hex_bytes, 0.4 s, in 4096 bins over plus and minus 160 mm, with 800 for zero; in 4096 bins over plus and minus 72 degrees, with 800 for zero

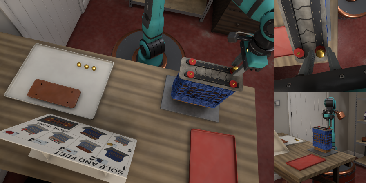R 386 554 345, 0 100 0, 10 0 99, 31. Base. Camera 826, 4 91 40, 100 -5 0

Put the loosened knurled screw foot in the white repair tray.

7FD8077FD7FD7F9D58B89800800800
